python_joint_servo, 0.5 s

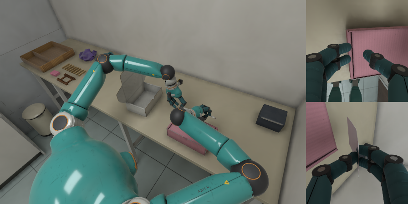R joints 107 54 -78 117 -137 88 -96, 591 -99 189, 80 -8 -59, 60 13 79, 0, tips 0 -5 144, 12 7 146, -12 7 146. L joints 126 51 -98 87 -69 66 -25, 569 62 156, 16 -17 -97, 10 -98 18, 19, tips 0 19 146, 12 -17 146, -12 -18 147. Torso joints 438. Base. Camera 74 -355 855, 43 56 -71, 73 -68 -10
right.servo_j([1.872, 0.951, -1.354, 2.049, -2.397, 1.541, -1.670])
right.gripper.move(0.000)
right.move_thumb(0.000, -0.005, 0.144)
right.move_index(0.012, 0.007, 0.146)
right.move_middle(-0.012, 0.007, 0.146)
left.servo_j([2.195, 0.891, -1.715, 1.519, -1.210, 1.147, -0.442])
left.gripper.move(0.019)
left.move_thumb(0.000, 0.019, 0.146)
left.move_index(0.012, -0.017, 0.146)
left.move_middle(-0.012, -0.018, 0.147)
torso.move(0.438)
base.move(0.000, 0.000, 0.000)

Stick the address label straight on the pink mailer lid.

right.servo_j([1.922, 0.807, -1.343, 2.109, -2.323, 1.709, -1.548])
right.move_thumb(0.000, 0.012, 0.135)
right.move_index(0.012, -0.009, 0.138)
right.move_middle(-0.012, -0.011, 0.136)
left.servo_j([2.190, 0.898, -1.727, 1.504, -1.222, 1.126, -0.364])
left.gripper.move(0.020)
left.move_middle(-0.012, -0.017, 0.146)
